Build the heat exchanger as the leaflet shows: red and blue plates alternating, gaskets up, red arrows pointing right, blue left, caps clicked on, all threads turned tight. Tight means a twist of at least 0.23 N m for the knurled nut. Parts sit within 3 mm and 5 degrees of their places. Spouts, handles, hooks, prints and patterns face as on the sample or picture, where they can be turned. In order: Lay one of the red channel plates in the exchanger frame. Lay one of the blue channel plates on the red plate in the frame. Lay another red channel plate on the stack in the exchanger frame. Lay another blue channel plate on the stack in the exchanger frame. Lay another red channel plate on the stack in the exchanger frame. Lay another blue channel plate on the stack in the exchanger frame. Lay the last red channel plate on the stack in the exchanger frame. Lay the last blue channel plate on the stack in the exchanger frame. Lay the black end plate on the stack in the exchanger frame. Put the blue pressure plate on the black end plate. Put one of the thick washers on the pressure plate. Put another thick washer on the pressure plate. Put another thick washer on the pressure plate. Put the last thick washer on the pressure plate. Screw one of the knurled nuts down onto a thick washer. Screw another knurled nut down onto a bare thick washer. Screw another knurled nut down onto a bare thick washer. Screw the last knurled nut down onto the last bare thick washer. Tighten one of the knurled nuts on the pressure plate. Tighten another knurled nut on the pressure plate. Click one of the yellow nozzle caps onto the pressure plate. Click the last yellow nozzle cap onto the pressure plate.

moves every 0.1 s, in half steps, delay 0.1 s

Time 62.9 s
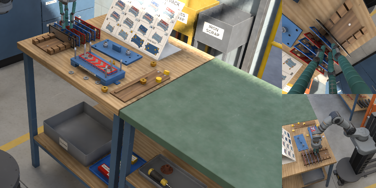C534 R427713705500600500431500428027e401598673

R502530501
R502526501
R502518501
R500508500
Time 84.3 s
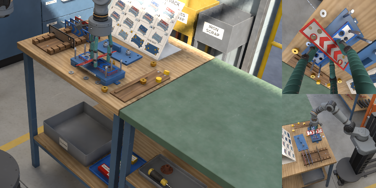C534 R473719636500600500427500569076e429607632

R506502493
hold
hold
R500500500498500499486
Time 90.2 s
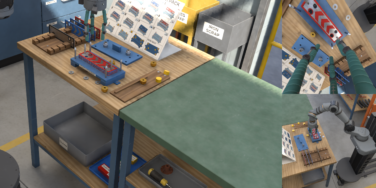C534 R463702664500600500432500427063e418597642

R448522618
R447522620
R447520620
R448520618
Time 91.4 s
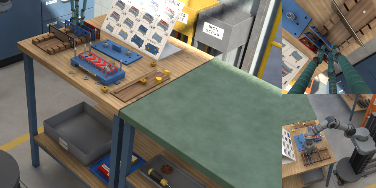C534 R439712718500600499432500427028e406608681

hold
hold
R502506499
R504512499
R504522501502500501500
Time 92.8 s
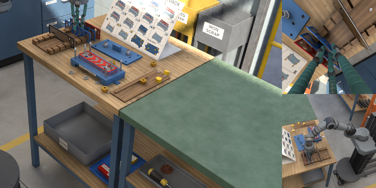C534 R439719718500600501432500427028e408611682

hold
hold
hold
hold
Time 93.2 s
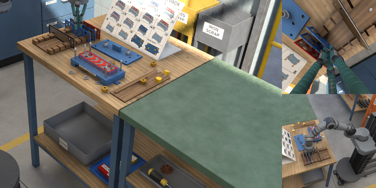C534 R439719718500600500432500427010e408611683

hold
hold
hold
R501490502
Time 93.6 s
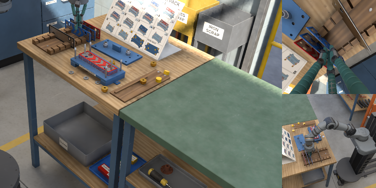C534 R439720718500600500432500427009e408611683

R501476502
R502456501500502500500
R502438499502508501500
R505428491503520503500
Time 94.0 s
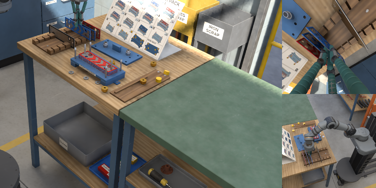C534 R439714718499600500432499427009e407609682

R509428476503530505500
R519442451504542507500
R528460429505552510500
R537474407505556512500
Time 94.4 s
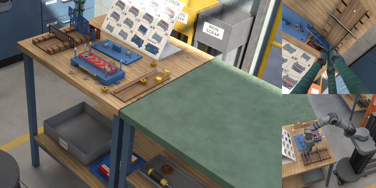C534 R441700713497600503417499444009e406601673

R541484391504556514500
R543490385502558513500
R543490385500558515500
R543488385500556515500
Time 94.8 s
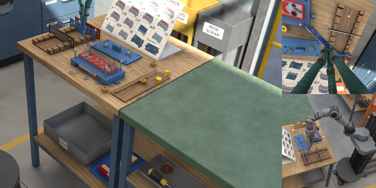C534 R450695690490599510402492484009e412597657

R545490386500556515500
R543490385499556516500
R543490385497554518500
R542494389497552516500
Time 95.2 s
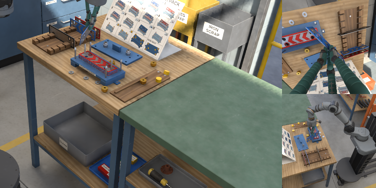C534 R460693665483597516406480527009e420599640

R539502399497550516500
R531518417496540513500
R524538442497528510500
R513550471499516504500
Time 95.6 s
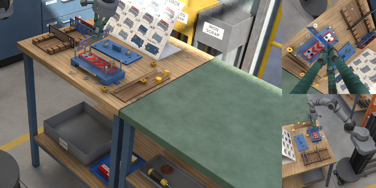C534 R469694643478595521425470559009e430606625

R506552487
R501538496
R500522500
hold
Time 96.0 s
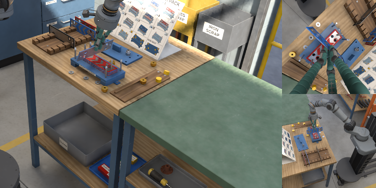C534 R471704639477595522430469564009e434611622

hold
R500500500
hold
hold
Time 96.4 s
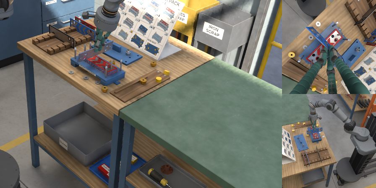C534 R471705639478595522430469564009e434611622

hold
R498506499499502502500
R496514499
R498516499
R500514500500500500521
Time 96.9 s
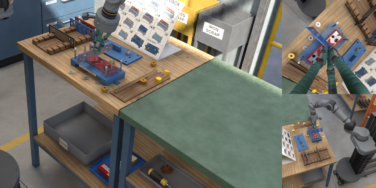C534 R470707639477595521431469565009e434612622

hold
hold
hold
hold
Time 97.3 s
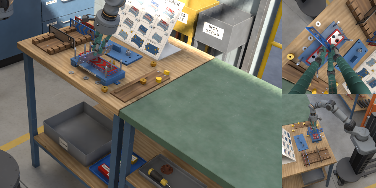C534 R470709639477595521431468565019e435613622

hold
R500502500499500498500
R498512501490500491500
R497522503484500485500
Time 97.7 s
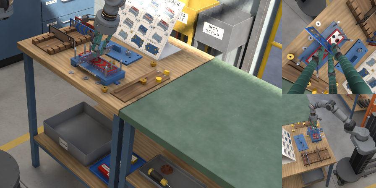C534 R470709639477595521431469565030e435613623

R498526508481498480500
R498526506481498480500
R496524505481500480500
R497522503482500482511
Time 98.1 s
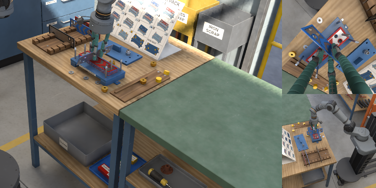C534 R470714639489599510427485567030e430607630

R502514499489500488500
R511506493495500496523
R514500488
R514502488500500500523
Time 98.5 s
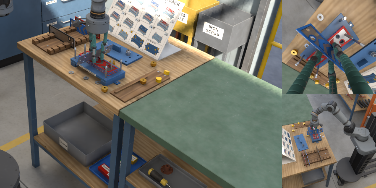C534 R470717640500600500427500568038e427605635

R511502491
R509502492500500500517
R512502489
R512504489500500500516
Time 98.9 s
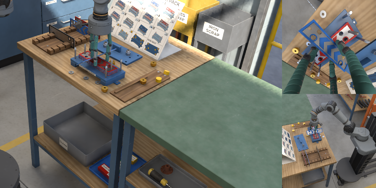C534 R473718637500600500427500568068e429607633

R507502492
R502500499
hold
R500500500500500500486
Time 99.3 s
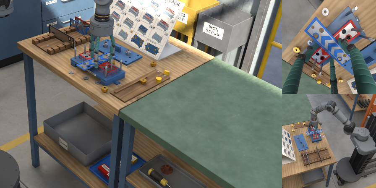C534 R475718635500600500427500568084e430608632

hold
hold
hold
hold
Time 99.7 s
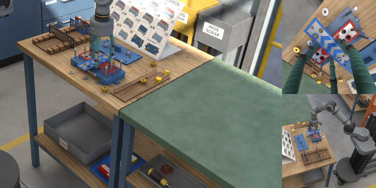C534 R475718635499600500427499568079e430608632

hold
hold
hold
R500500500500500500490
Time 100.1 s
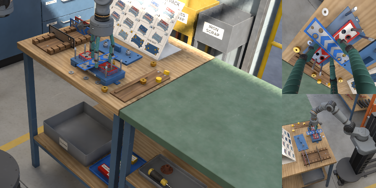C534 R475718635499600500427499568078e430608632

hold
hold
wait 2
R500490500500502500500
R500478500500506500500
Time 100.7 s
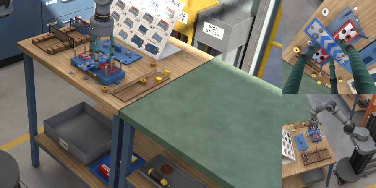C534 R475718635499600500427499568078e430608632

R500464500500518500500
R498456499498532499500
R496458501500550500500
R493464502500566500500
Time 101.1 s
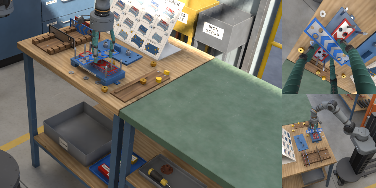C534 R474711635500600500437500578078e427604632

R492474500500576500500
R492480500498580499500
R492484500500580500500
R491484502500580500500
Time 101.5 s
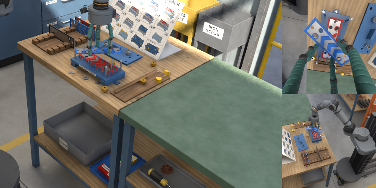C534 R473705635500600500488500599078e423601633

R491488502500580500500
R494494500498576499500
R494500500500562500500
R496506501500548500500
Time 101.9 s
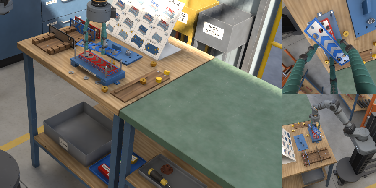C534 R471702635500600500546500589078e420600635

R498508499500530500500
R499508502500514500500
R500506500500506500500
hold
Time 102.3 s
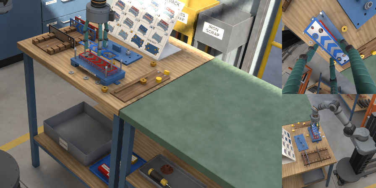C534 R470704636500600500567500574078e420600636

hold
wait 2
R500502500
R500506500
R500512500
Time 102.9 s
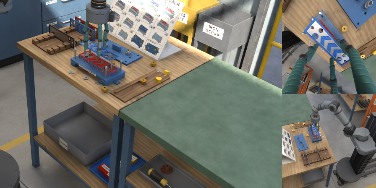C534 R470704635500600500568500574078e420601636

R500518500
R500530500
R498540501
R498546501
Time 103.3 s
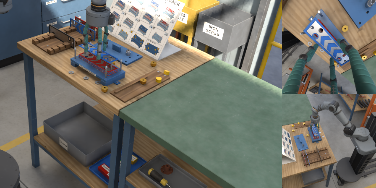C534 R470709635500600500568500573078e422602636

R500542500
R500528500
R500514500500500500511
hold
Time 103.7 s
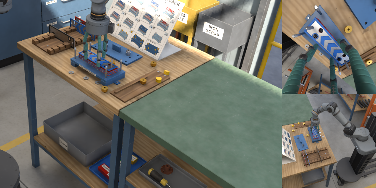C534 R470718635499600500568500574078e425607636

R500500500501502498500
hold
hold
hold
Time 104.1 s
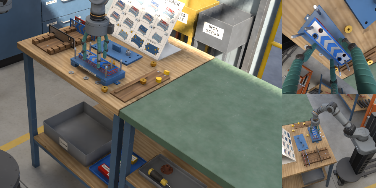C534 R470718635500600500568500573089e425607636

R500488500500490500500
R500474500500478500500
R499454502499462502500
R498440508499444502500
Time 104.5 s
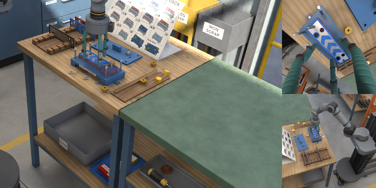C534 R470715635500600500562500578089e424605636

R497440524500430500500
R492452546500422500460
R486472573499418502460
R482492593499416502460
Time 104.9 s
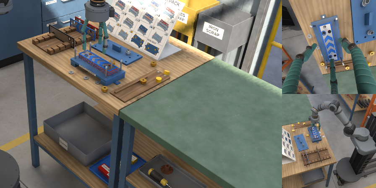C534 R469703641501600500517500599089e419599638

R481504605500414500460
R479510611500416500460
R477510612500416500460
R479510611502416501500
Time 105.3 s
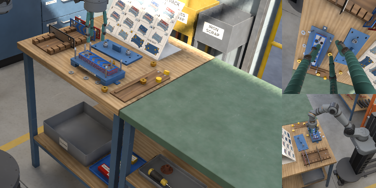C534 R465703663500600499453501589058e416599650

R479510611502416501500
R480508609502416501500
R478508608502416501500
R480510609500416500500
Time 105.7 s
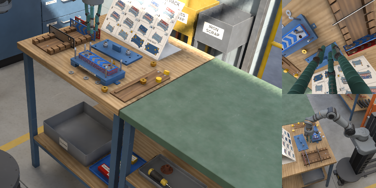C534 R460705687500600500409500542027e415602663

R479510611500414500500
R479510611502416501500
R481512605502418499500
R481514599502418499500
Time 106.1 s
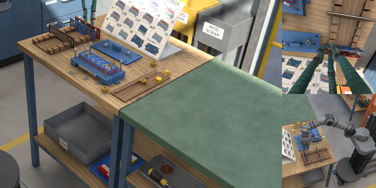C534 R455707711500600500402500479027e413611677

R484518581502430501500
R491522558502446501500
R497518532502466499500
R500512513502482499500
